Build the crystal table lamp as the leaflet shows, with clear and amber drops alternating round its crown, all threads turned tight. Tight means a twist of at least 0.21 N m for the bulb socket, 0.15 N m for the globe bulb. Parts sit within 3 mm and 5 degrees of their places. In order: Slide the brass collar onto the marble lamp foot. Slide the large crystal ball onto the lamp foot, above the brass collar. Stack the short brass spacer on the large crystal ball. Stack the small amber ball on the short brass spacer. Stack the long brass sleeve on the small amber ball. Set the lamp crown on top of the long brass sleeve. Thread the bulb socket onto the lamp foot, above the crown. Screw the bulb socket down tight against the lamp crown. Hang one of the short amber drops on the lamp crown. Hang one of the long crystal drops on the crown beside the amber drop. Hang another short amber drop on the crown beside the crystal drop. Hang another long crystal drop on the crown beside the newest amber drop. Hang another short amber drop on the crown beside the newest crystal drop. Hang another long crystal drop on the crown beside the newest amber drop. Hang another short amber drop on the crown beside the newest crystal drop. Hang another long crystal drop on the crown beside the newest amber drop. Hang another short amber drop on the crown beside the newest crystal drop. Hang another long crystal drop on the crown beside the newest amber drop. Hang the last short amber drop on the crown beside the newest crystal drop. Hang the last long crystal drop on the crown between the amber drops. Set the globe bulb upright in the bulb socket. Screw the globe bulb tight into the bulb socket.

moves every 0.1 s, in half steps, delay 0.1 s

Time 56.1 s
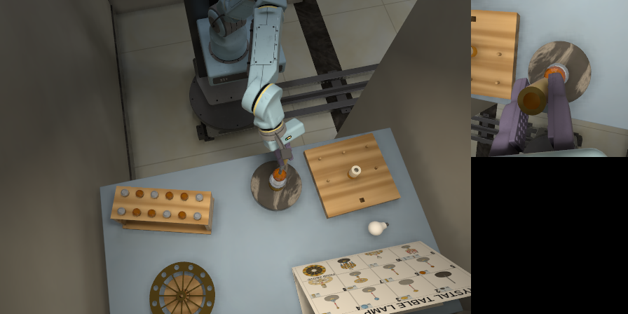C569 R530728332531581450415500448017e519681438

R501516502
R501516502
R500516500
R500510500
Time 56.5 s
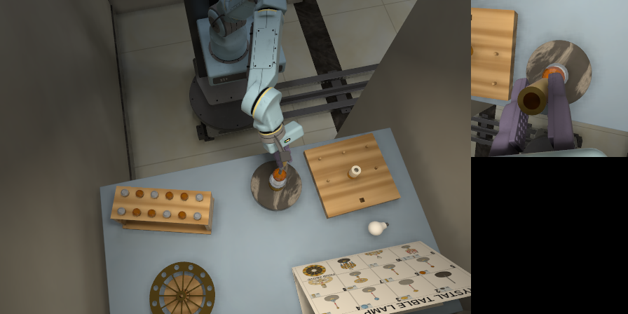C569 R530732332531581450415500448017e519681438

R500502500
hold
hold
R500516500
R500538500
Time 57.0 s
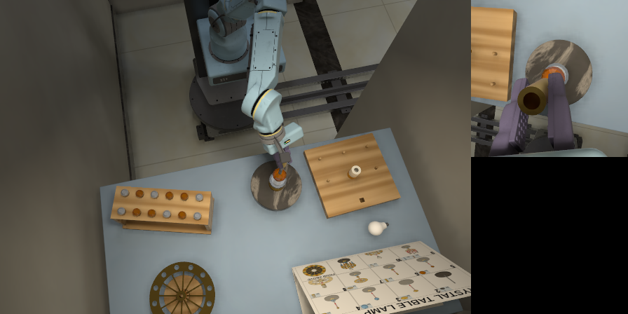C569 R530733332531581450415500448017e519681438

R500556500
R498562501
R500560500
R500546500
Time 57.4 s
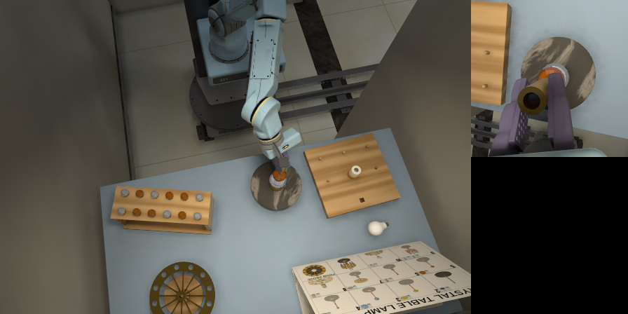C569 R530745332531581450415500448017e520683436

R498532501
R498522501
R500510500
R500504500500500500514
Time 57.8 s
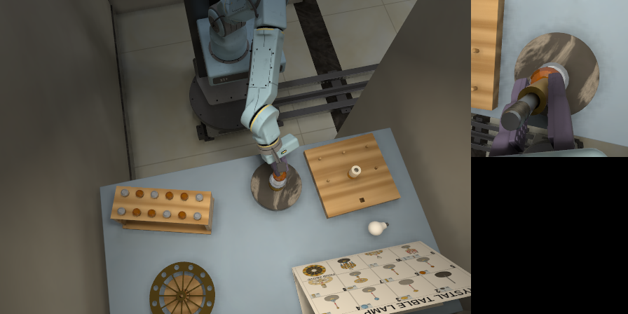C569 R530752332531581450415500448017e520684434

hold
hold
hold
hold
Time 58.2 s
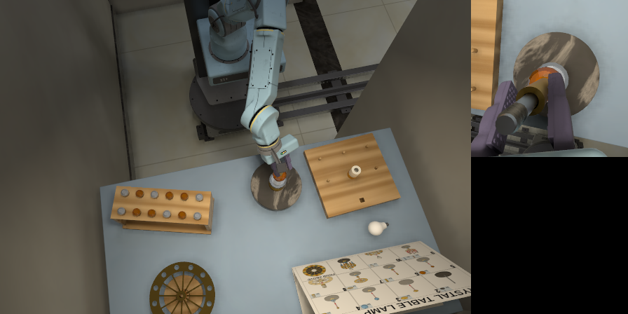C569 R530752332531581450415500448031e520684434

hold
R490492508
R478484520501498502500
R466472538500496504500
R459470547500492511468
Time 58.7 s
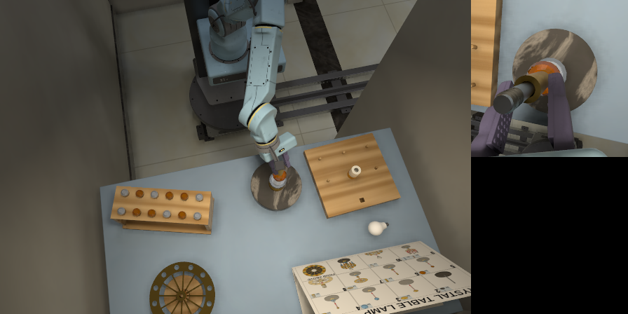C569 R527749335531581450415499447031e517680438

R437482537503478529500
R415504514507462549500
R407528480510452561500
R411542457513448564500
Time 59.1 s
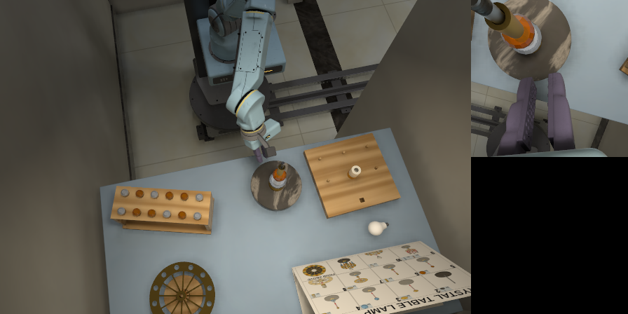C569 R512747341518589457431480430000e514680438

R425554438519446561500
R436558429522444558500
R447562424527444554500
R449562424530444552500
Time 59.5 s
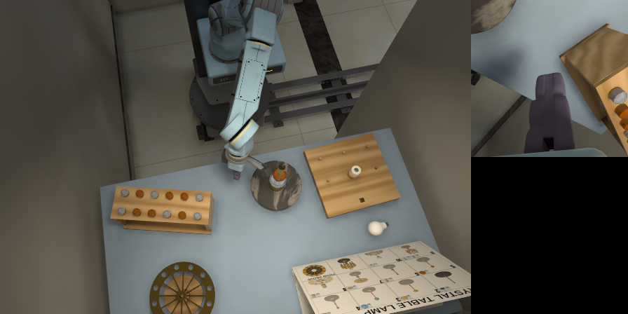C569 R496759327490596472479471407000e515697417

R456558430532450545500
R460550439529456540500
R468538455523466529500
R480524472517478519500
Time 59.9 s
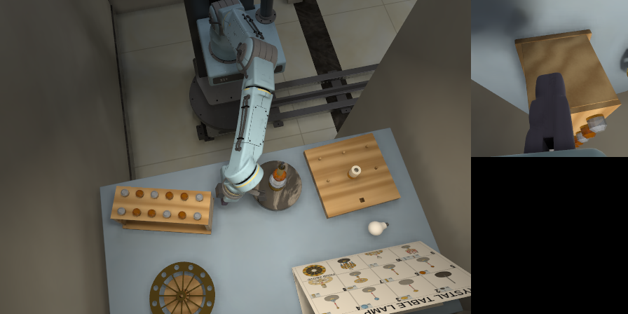C569 R487771313466593486520493402000e511720400

R489512485508490510500
hold
hold
R500500500500500500500
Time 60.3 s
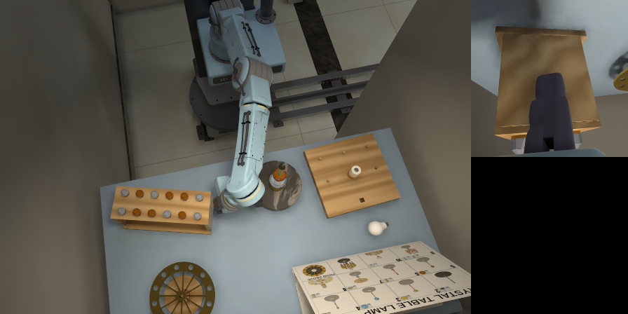C569 R485773310461591489528500404000e510724397

hold
R497500499
R487500499
R475500497500498500500
R473500498
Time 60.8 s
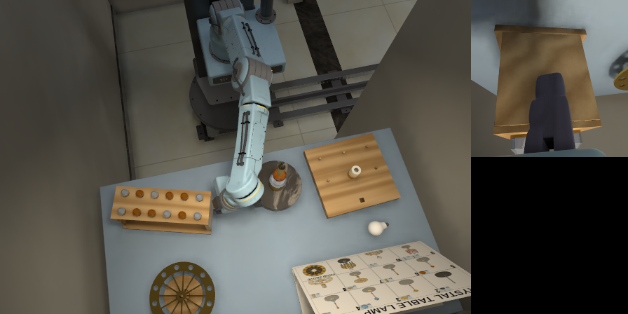C569 R483773310461591489528500404000e508724396

R478500498
R477500501
R470500501
R470500501
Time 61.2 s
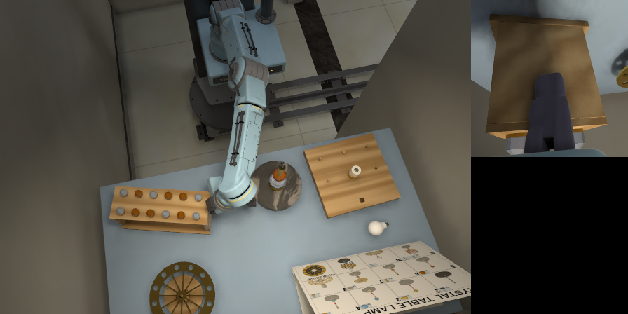C569 R478773310462592488529500404000e506724396

R473500503
R473500503
R475500502
R483500501
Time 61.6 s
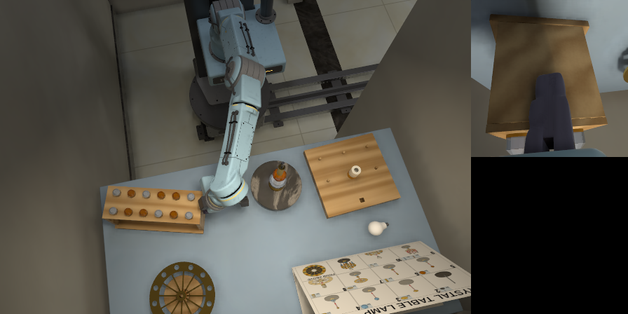C569 R473773310462592488529500404000e504723396

hold
hold
R506480498500496500500
R519460494499486503519
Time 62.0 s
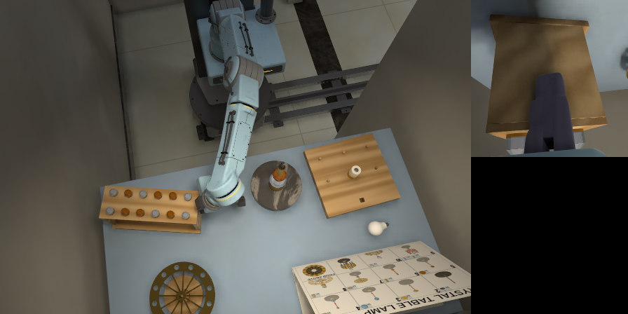C569 R472772310462592488529500404000e503723396

R531448481498458505500
R539454464497428508500
R538464445494412516500
R542476429491406525500
